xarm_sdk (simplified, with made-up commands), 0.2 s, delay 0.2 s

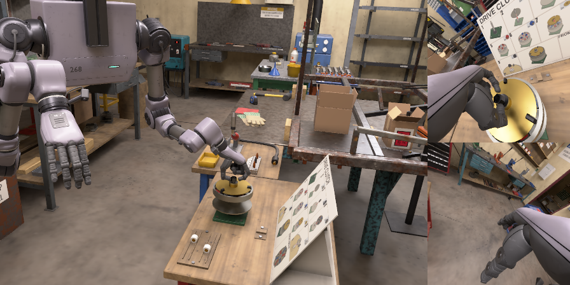R 476 -199 399, 0 0 -100, 100 0 0, 96, tips 15 -12 123, 26 105 124, 5 106 125, -16 106 122, -40 102 103. L 316 405 148, 1 -1 -100, -39 -92 0, 14, tips 16 -26 108, 23 -66 109, 5 -43 74, -11 -40 66, -27 -37 59. Base. Camera 1278 -399 778, -75 55 -36, 58 82 4
right.set_servo_cartesian([476.3, -198.5, 399.5, 179.9, 0.1, 90.0])
right.set_gripper_position(850)
right.move_thumb(15.0, -12.0, 123.1)
right.move_index(25.9, 105.4, 124.4)
right.move_middle(5.0, 106.3, 125.3)
right.move_ring(-16.1, 106.2, 121.7)
right.move_little(-39.7, 102.0, 103.2)
left.set_servo_cartesian([315.5, 405.1, 147.9, 179.7, -0.8, -23.1])
left.set_gripper_position(123)
left.move_thumb(15.6, -26.0, 108.0)
left.move_index(22.7, -66.3, 109.1)
left.move_middle(5.0, -43.4, 74.1)
left.move_ring(-11.3, -39.7, 65.9)
left.move_little(-27.0, -37.4, 59.0)
base.move(0.0, 0.0, 0.0)

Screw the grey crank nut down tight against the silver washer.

right.set_servo_cartesian([476.3, -198.1, 399.4, 179.9, 0.0, 90.0])
left.set_servo_cartesian([314.8, 402.9, 148.4, 179.9, 0.0, 4.9])
left.set_gripper_position(97)
left.move_thumb(15.6, -27.1, 108.0)
left.move_index(22.7, -62.3, 109.1)
left.move_middle(5.0, -43.5, 74.3)
left.move_ring(-11.5, -39.7, 65.3)
left.move_little(-27.0, -37.4, 59.9)
base.move(-0.1, 0.0, 0.0)
